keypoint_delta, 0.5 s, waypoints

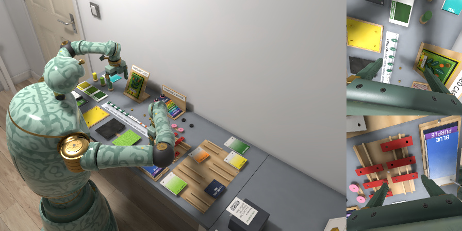R -67 1046 963, 0 100 -1, -65 -1 -76, 88. L -312 937 1326, 0 100 1, 65 -1 76, 110. Base. Camera 1096, 0 67 74, 100 0 0

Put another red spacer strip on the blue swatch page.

R497530499501500501501501501 L500500500 B500500500
